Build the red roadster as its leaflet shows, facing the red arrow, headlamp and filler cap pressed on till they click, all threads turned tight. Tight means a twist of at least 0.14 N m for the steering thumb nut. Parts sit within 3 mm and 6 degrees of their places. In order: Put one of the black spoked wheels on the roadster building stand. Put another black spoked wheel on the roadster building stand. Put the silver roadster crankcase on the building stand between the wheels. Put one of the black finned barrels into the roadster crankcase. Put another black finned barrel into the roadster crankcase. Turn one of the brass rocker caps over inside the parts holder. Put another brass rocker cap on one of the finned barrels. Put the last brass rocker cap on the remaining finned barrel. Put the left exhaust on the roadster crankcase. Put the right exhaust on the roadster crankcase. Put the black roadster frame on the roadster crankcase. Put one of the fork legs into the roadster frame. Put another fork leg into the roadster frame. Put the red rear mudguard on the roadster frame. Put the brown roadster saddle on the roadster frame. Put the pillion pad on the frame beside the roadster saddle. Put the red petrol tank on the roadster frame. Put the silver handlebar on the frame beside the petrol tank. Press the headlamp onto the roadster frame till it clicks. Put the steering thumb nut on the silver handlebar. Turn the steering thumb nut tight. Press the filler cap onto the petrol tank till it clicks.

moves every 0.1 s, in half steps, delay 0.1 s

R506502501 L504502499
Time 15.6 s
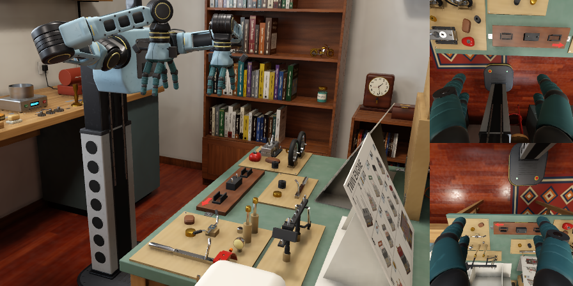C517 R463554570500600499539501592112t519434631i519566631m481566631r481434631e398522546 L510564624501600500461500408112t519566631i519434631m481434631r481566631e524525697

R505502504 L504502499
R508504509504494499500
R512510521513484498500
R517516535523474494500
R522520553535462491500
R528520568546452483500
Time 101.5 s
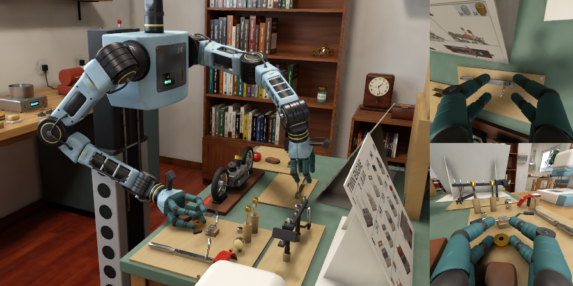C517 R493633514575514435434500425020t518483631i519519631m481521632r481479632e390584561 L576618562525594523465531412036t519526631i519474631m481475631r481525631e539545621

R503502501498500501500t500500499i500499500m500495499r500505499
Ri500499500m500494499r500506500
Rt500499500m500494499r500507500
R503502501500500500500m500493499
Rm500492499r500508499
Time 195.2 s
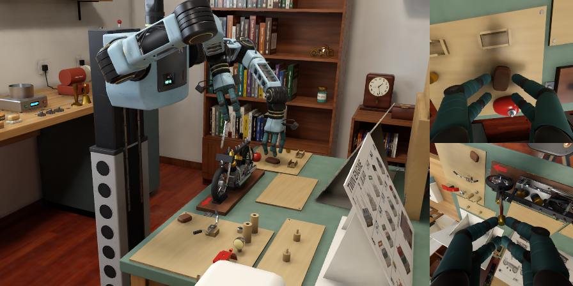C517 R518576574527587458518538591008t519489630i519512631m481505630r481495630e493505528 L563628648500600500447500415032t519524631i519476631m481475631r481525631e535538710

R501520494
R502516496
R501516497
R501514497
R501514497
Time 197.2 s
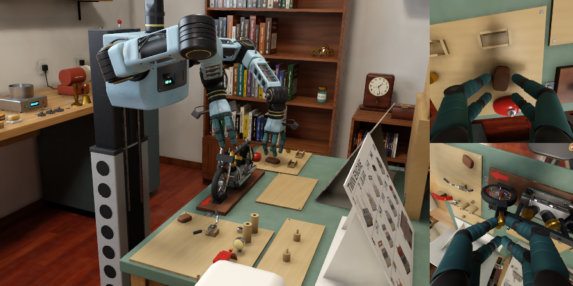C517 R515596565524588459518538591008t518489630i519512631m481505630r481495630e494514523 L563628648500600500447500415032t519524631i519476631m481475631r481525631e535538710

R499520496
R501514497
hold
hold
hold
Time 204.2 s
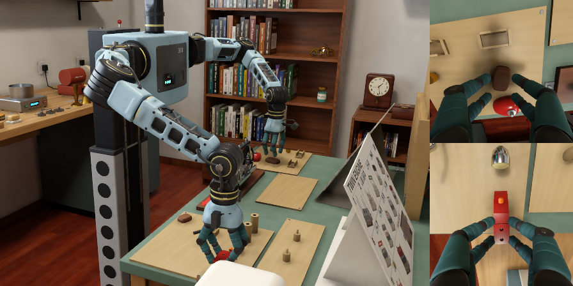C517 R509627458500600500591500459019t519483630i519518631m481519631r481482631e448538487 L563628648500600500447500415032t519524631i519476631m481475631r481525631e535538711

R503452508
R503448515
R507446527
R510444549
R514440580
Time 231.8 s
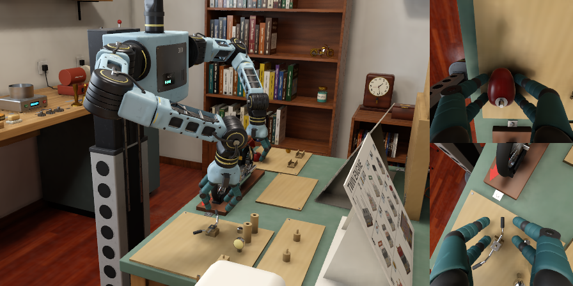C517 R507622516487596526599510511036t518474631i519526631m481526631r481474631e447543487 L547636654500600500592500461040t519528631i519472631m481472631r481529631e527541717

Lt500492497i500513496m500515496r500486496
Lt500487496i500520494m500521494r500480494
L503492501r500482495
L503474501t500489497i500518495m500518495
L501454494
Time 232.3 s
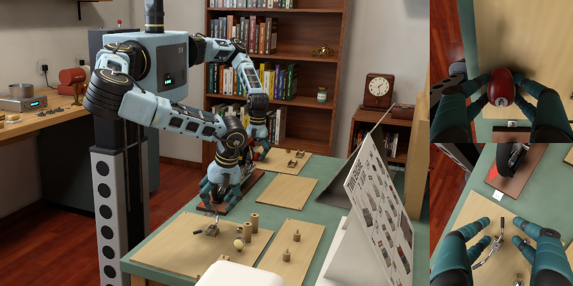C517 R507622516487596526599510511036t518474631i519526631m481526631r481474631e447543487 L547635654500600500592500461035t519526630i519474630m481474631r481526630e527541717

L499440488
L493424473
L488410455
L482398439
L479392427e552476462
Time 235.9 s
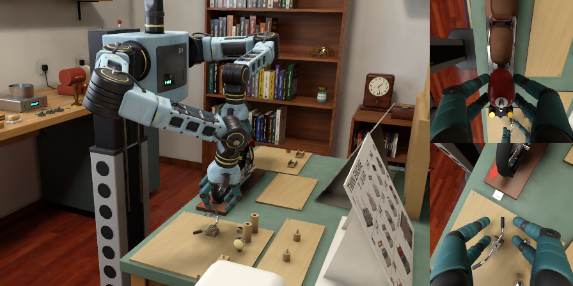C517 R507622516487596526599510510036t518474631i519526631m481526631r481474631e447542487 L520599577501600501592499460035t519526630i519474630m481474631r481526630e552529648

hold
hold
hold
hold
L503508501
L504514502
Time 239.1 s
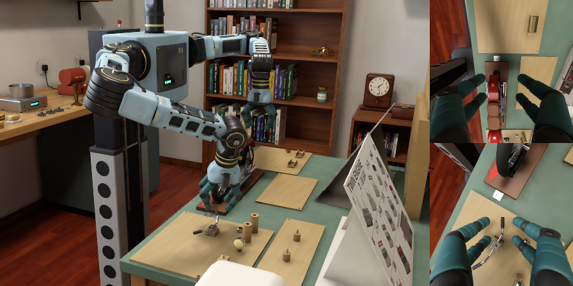C517 R507622516487596527599510511036t518474631i519526631m481526631r481474631e447542487 L546595622500600499592499460051t519534631i519466631m481466631r481534631e542531701

L523536537
L512530518
hold
hold
hold
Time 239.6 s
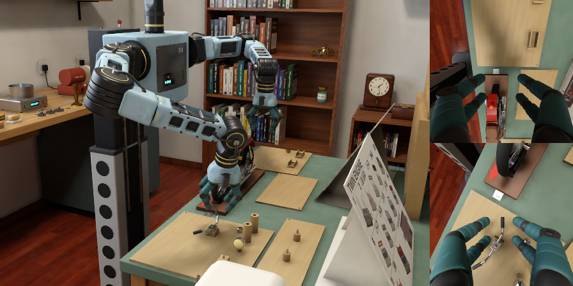C517 R507622516487596526599510510036t518474631i519526631m481526631r481474631e447542487 L550600631500600500591500460051t519534631i519466631m481466631r481534631e538533707

hold
R501508502t500505500i500495500m500495500r500505500
R501512502
R501518502t500506500r500505500
R501518502t500506500i500495500m500495500r500505500
R501518502i500495500m500495500r500505500
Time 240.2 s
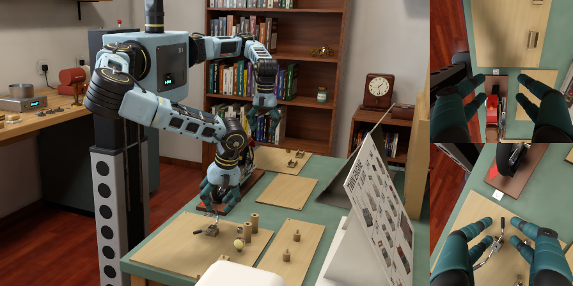C517 R507623516487596526599510511027t518479631i519522631m481522631r481478631e447542487 L550600631500600500592500460051t519534631i519466631m481466631r481534631e538533707

R503520501r500505500
R503528501t500502499r500503499
R503536501t500501500i500500501m500500501r500501500
R501538502i500499500m500499500r500501500
R501532502
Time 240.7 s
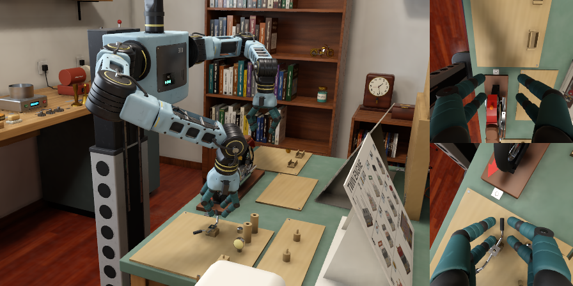C517 R507628516487596527599511511018t518484631i519518631m481517631r481483631e448544488 L550600631500600500591500460051t519534631i519466631m481466631r481534631e538533707

R501522502
hold
hold
hold
hold
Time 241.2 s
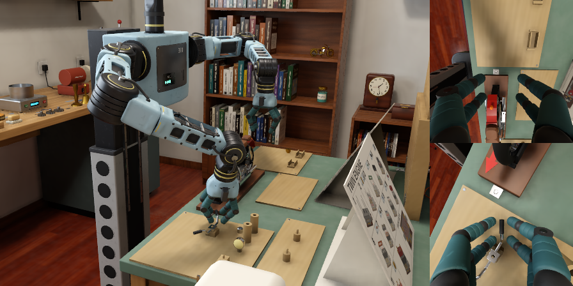C517 R507632516487596526599510511017t518484631i519517631m481517631r481484631e449545488 L550600631500600500592500460051t519534631i519466631m481466631r481534631e538533707

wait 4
R503500501t500505500i500495500m500495500r500505500
hold
Rt500506500r500505500
Rt500506500i500495500m500495500r500505500
Rt500506500i500495500m500495500r500505500
Rt500501500i500499500m500495500r500505500
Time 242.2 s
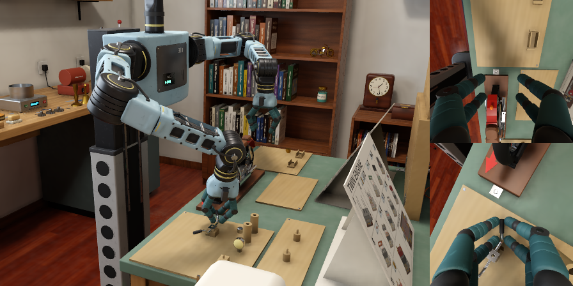C517 R507631516487596526599510511006t518491632i519512631m481511631r481490631e449545488 L550600631500600500591500460051t519534631i519466631m481466631r481534631e538533707

Ri500500499m500499500r500505500
Rt500505498i500494498m500496498r500504498
Rt500509497i500489496m500491496r500508496
Ri500488496m500490496
Rt500507497m500490496r500508496
hold
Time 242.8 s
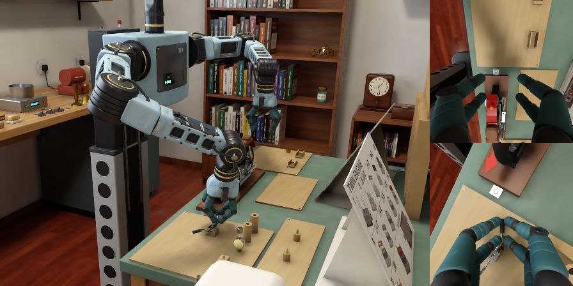C517 R507631516487596526599510510003t518492632i519512631m481510631r481492631e449545488 L550600631500600500592500460051t519534631i519466631m481466631r481534631e538533707

hold
R503498501
R503496501
R504492502
R502492503
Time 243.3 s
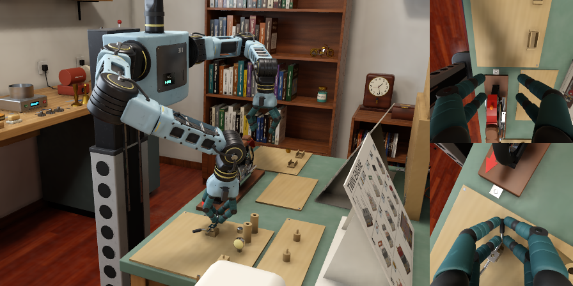C517 R507631516487596526599510511003t518492631i519512632m481509631r481492631e449545488 L550600631500600500591500460051t519534631i519466631m481466631r481534631e538533707

R502494503
R501496502
hold
hold
hold
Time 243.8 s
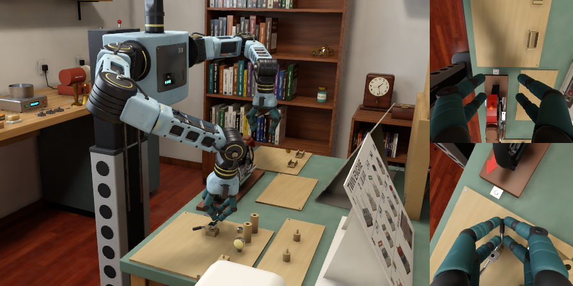C517 R507629516487596526599510510003t518492631i519512632m481509631r481492631e448545488 L550600631500600500592500460051t519534631i519466631m481466631r481534631e538533707

R503494501
R503486501
R504472502
R505460504
R506454508
R507450514500506500500
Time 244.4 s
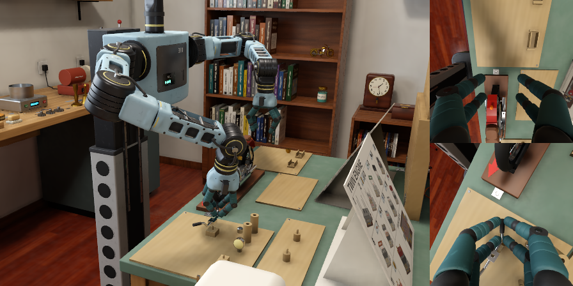C517 R507626516487596526599510510003t518492631i519512632m481509631r481492631e447543488 L550600631500600500591500460051t519534631i519466631m481466631r481534631e538533707

R513448530500524500500
R521444544501546502500
R528438561501566502500e481480496
R534434574501578502500e486480497
R537434582501584502500e488478496
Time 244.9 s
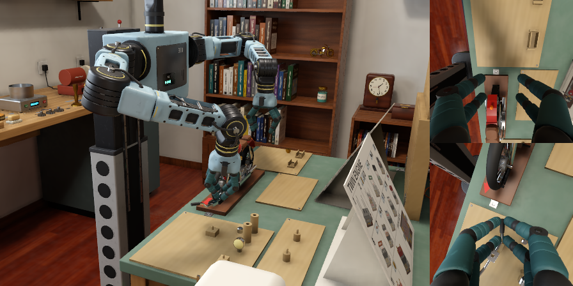C517 R510615522493596528599510491003t518492631i519512632m481509631r481492631e445541487 L550600631500600500592500460051t519534631i519466631m481466631r481534631e538533707

R539436588501586502500e496482498
R538440590501586502500e507482500
R539442592500586500500
R541446595502588499500
R544450599502588499500 L504504502
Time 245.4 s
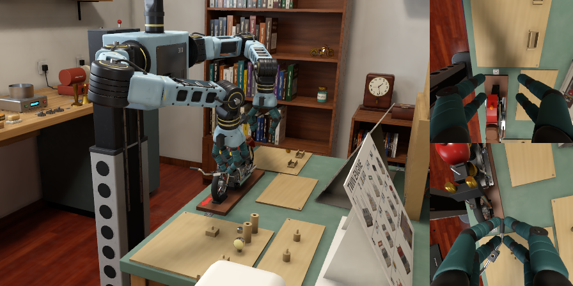C517 R517602538509596527578510439003t518492631i519511632m481509631r481492631e449536487 L550600631500600500591500460051t519534631i519466631m481466631r481534631e538533707

R544454603502588499500
R543458601503586501500e569478523
R539466592502578499500 Le514492481
R534476578502566499500
R525496553502546499500
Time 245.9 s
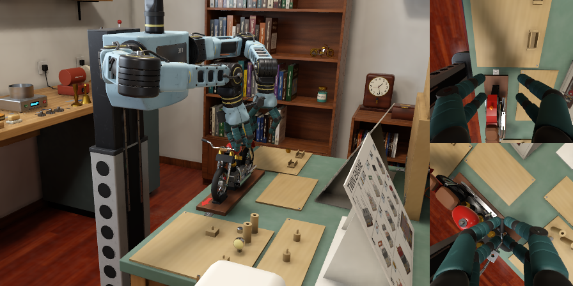C517 R525592557522596518532510406003t518492631i519511632m481509631r481492631e465532492 L550600631500600500592500460051t519534631i519466631m481466631r481534631e538533707

R515514533502528499500
hold
R505514507
hold
hold
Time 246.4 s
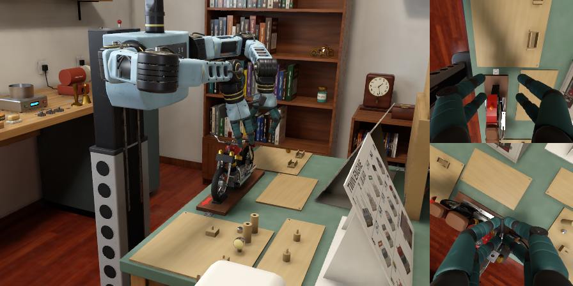C517 R528593564526596513511511401003t518492631i519511632m481509631r481492631e473532496 L550600631500600500591500460051t519534631i519466631m481466631r481534631e538532707

hold
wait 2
R504504502498498501500
R507506503496496501500
R507508503
R507512503
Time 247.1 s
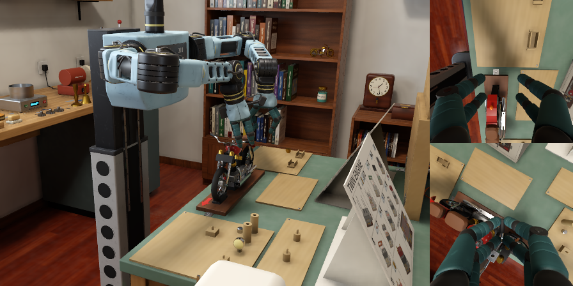C517 R528593564526596513512510401003t518492631i519511632m481509631r481492631e473532497 L550600631500600500592500460051t519534631i519466631m481466631r481534631e538532707

R504514502497498499500
R503514501
R503512501
R504510502
R504508502
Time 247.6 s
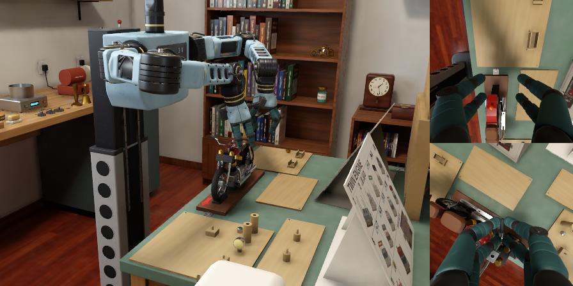C517 R528595564527596512514508401003t518493631i519512632m481509631r481492631e474532497 L550600631500600500592500460051t519534631i519466631m481466631r481534631e538532707

hold
hold
hold
R503508501
R503514501
R503518501
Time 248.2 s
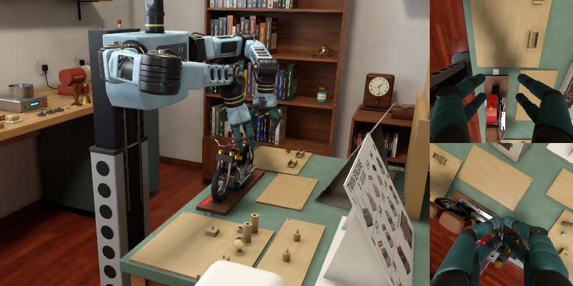C517 R528596564527596512514508401003t518492631i519512632m481509631r481492631e474533497 L550600631500600500591500460051t519534631i519466631m481466631r481534631e538532707

R504518502
R503516505
R503514505
hold
hold
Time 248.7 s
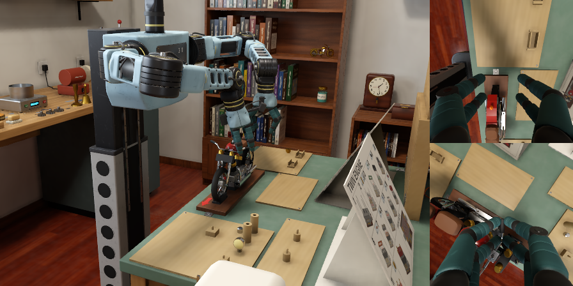C517 R528598564526596512514508401003t518492631i519512632m481509631r481492631e475534497 L550600631500600500592500460051t519534631i519466631m481466631r481534631e538532707

R503504498
R502504496
hold
R502506499
hold
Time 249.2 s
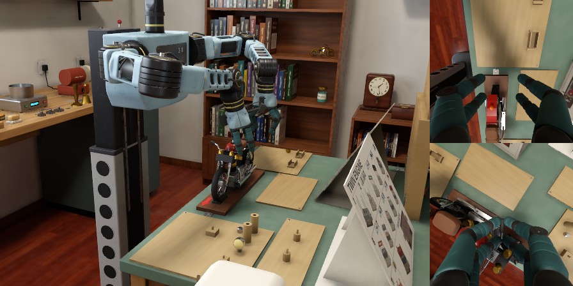C517 R528599564527596512514508401003t519493631i519512632m481509631r481492631e474534497 L550600631500600500592500460051t519534631i519466631m481466631r481534631e538532707

R504506502
R505504504
hold
hold
Rt500506498i500489495m500491496
hold
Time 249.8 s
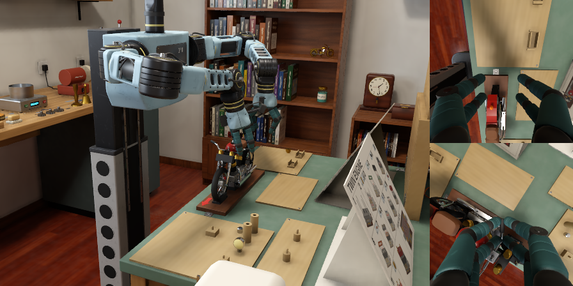C517 R528599564526596512514508401003t519492631i519512632m481509631r481492631e474535497 L550600631500600500591500460051t519534631i519466631m481466631r481534631e538532707

hold
hold
R503500501
R501496502
R501492502
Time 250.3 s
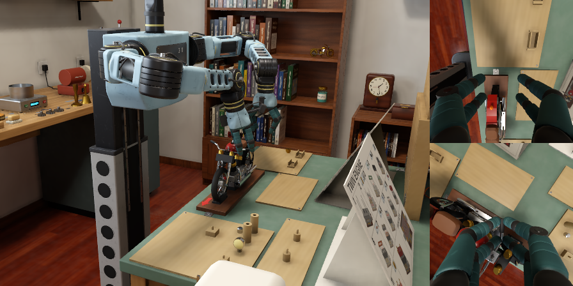C517 R528599564526596512514508401003t519492632i519511631m481509631r481492631e474535497 L550600631500600500592500460051t519534631i519466631m481466631r481534631e538532707

R502496503
R504502502
R505506504
R505508507
R505508507
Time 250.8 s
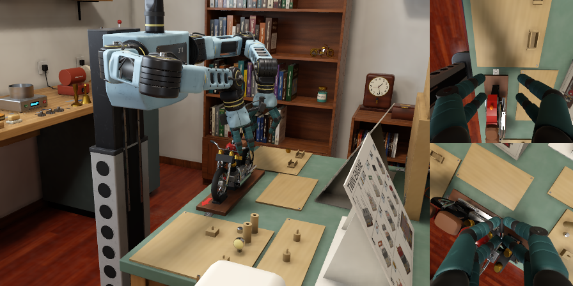C517 R528598564527596512514508401003t519492632i519511631m481509631r481492631e474534497 L550600631500600500592500460051t519534631i519466631m481466631r481534631e538532707

hold
R502506499
R500504493
hold
hold
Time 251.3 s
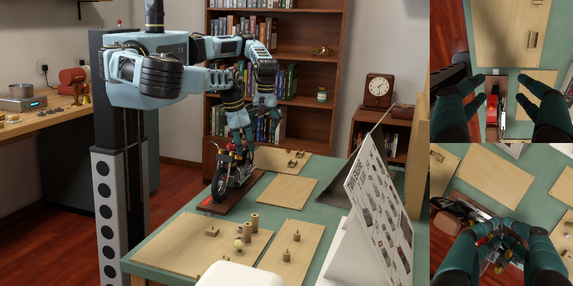C517 R528599564527596512514508401003t519492632i519511631m481509631r481492631e475535497 L550600631500600500591500460051t519534631i519466631m481466631r481534631e538532707

R503506501501500502500
R503506505
hold
R505504504500500500500
hold
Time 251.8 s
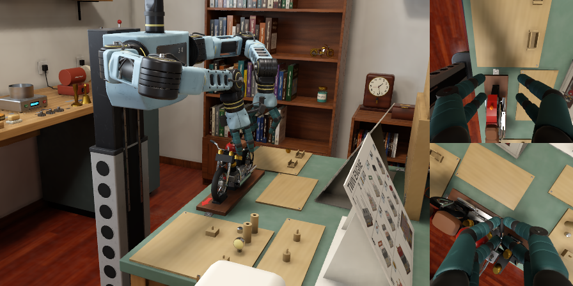C517 R528599564526596512513509401003t519492632i519511631m481508631r481491631e474535497 L550600631500600500592500460051t519534631i519466631m481466631r481534631e538532707

hold
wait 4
R504504502
hold
hold
Rt500507497i500491497m500492496
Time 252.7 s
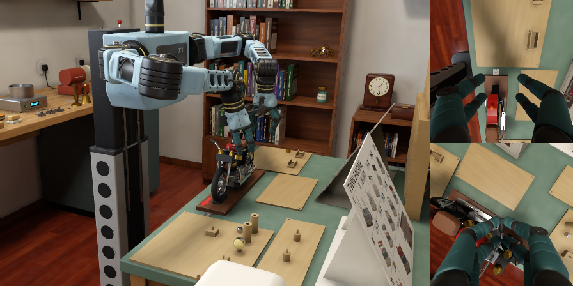C517 R528599564526596512513509401003t519492632i519511631m481508631r481491631e474535497 L550600631500600500592500460051t519534631i519466631m481466631r481534631e538532707

R502502503
R502496503
R502492503
R503496501
R504502502
R505506504
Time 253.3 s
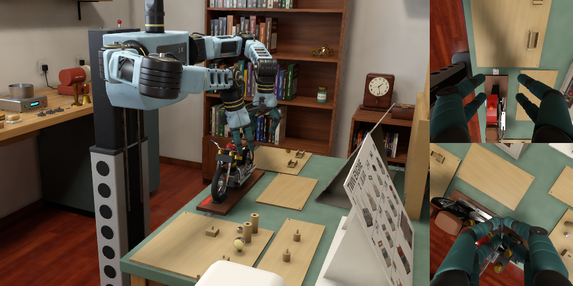C517 R528598564526596512513509401003t519492632i519511631m481509631r481492631e474535497 L550600631500600500592500460051t519534631i519466631m481466631r481534631e538532707

R506508505
hold
R504508502
R502506499
R499506496
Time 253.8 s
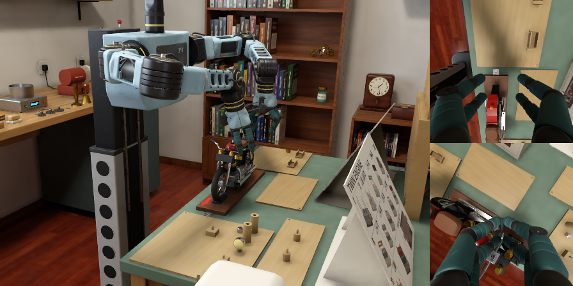C517 R528599565526596512514509401003t519492632i519511631m481509631r481492631e475535497 L550600631500600500591500460051t519534631i519466631m481466631r481534631e538532707

R499504496
hold
R503504501
R505506504i500490495
hold
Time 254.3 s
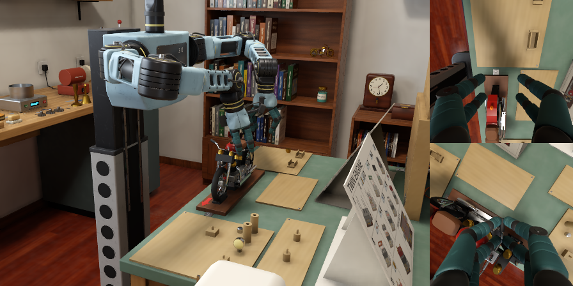C517 R528599564526596512513509401001t519493631i519511631m481509630r481492631e474535497 L550600631500600500592500460051t519534631i519466631m481466631r481534631e538532707

Ri500494497m500494497r500507497
Rt500503498i500495498m500495498
Rt500504498i500494498r500505498
hold
Rm500494498
L503502501m500501500
Rt500501499i500497498m500498499r500501499 L500494493497502502500t500492499i500511499m500512499r500489499
R502504503500502500500t500494500i500503500m500504501r500495501 L492486481491502504500t500497500i500502500m500503500r500497500
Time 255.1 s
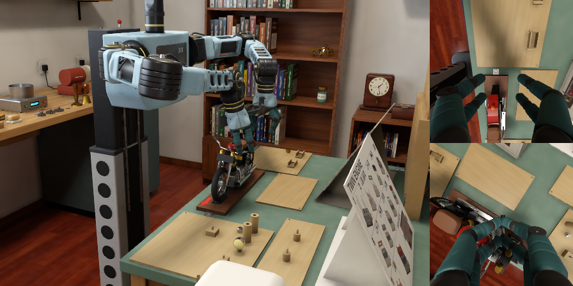C517 R528599564526596512513509401000t519495630i519507630m481506629r481495629e474535497 L550600631500600500592500460051t519534631i519466631m481466631r481534631e538532707

Rt500490501i500507501m500509502r500490502 L480482460481500508500t500489498i500517497m500517497r500483497
R504504502500500500500t500491501i500507502m500509502r500490502 L466484441470500513500t500502501i500497501m500497501r500503501
Ri500506501m500508501r500492501 L457486423464500518500m500496501r500504501
R503500501500500500500m500503500r500497500 L451488415458500520500
R503484501i500501500 L448488410456500521500
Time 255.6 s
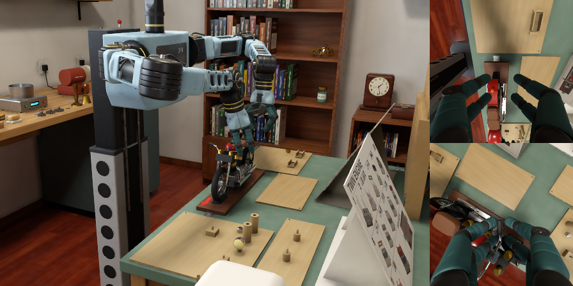C517 R528600564526596512513509401012t519485631i519514631m481515631r481485631e474535497 L545597622495599487591500459040t519529631i519473631m481473631r481527631e539532706

R502468499500498500500 L448488410456500521500
R502466489498494501500e469476483 L448488410456500521500e524508469
R502476474497490502500 L448490410456500521500e528508466
R499496445496480505500 L449490416458500520500e525510466
R495516416495472506500 L456494426461500517500e523516462
